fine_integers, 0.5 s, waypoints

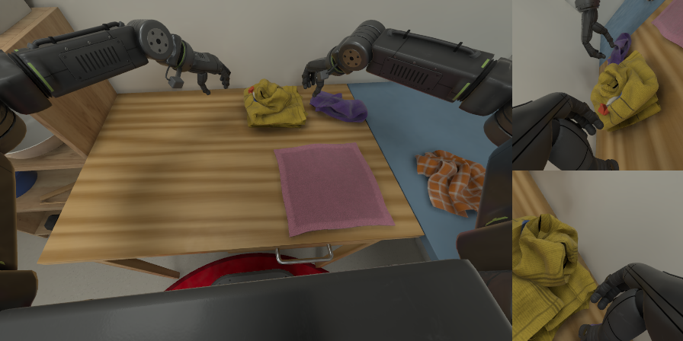R 636 -226 888, 9 -2 -100, 93 35 8, 28, tips 13 19 104, 17 60 105, 4 59 105, -11 60 102, -23 61 91. L 638 55 912, 24 -6 -97, -35 92 -15, 40, tips 12 -13 104, 18 -65 106, 4 -66 105, -10 -66 102, -23 -68 92. Base. Head -6 57. Camera 124 -7 1263, 53 -5 -84, -10 -100 0
63647,-22571,88776,17370,25101,476,2802,1262,1899,10449,1736,5974,10525,358,5948,10525,-1082,5998,10200,-2323,6122,9143,63798,5524,91152,-5519,28595,-1594,3997,1224,-1295,10443,1772,-6513,10555,351,-6592,10494,-1007,-6612,10183,-2334,-6796,9198,0,0,0,-996,9997

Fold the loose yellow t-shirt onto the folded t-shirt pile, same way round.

63490,-21502,87446,20899,23460,53,2792,1269,1892,10447,1742,5927,10519,360,5955,10521,-1081,5943,10164,-2317,6139,9143,63797,5537,91157,-5518,28596,-1599,4005,1235,-1265,10446,1769,-6530,10557,351,-6617,10542,-1010,-6596,10181,-2329,-6834,9210,11,2,0,-1004,9977
